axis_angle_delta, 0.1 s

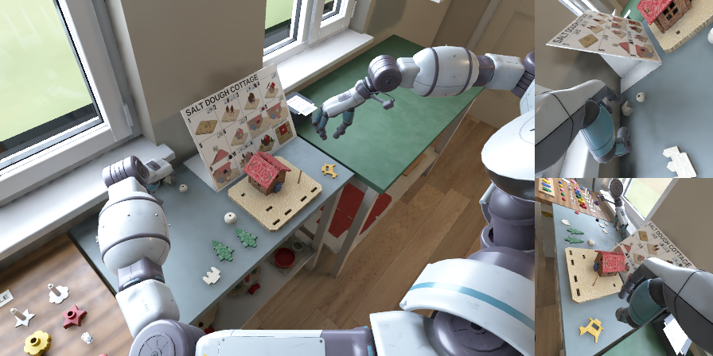R 641 -267 174, 1 1 -100, 70 71 2, 21, tips 21 37 153, 30 78 155, 6 79 154. L 929 245 59, 33 7 -94, -32 95 -5, 39, tips 23 -36 134, 31 -135 152, 9 -56 78. Base. Camera 226 533 926, 42 -50 -75, -72 -69 6

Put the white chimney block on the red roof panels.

right position: 0.0 0.0 0.0; gripper: 2.1; thumb: 0.0 0.0 0.0; index: 0.0 -0.1 -0.1; middle: 0.0 0.0 0.0
left position: 0.9 0.5 -1.6; gripper: 3.9; thumb: 0.0 0.0 0.0; index: 0.0 0.0 0.0; middle: 0.0 0.0 0.0
base: 0.0 0.0 0.0
